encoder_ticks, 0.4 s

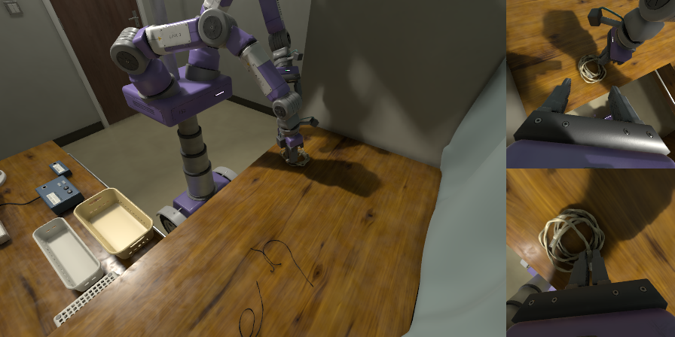R joints -31 80 -36 67 38 41 113, 576 22 38, 10 17 -98, 87 -49 0, 12. L joints -24 32 -37 127 103 24 41, 479 143 191, 50 -36 -79, -55 -83 2, 70. Torso joints 343. Camera 867 -599 579, -45 59 -66, 80 61 0
1695,2958,1637,2805,2480,2516,3329,12,1775,2409,1628,3495,3217,2326,2512,70,343

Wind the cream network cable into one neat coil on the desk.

1651,2956,1619,2861,2554,2435,3480,6,1775,2410,1628,3495,3217,2326,2512,70,343
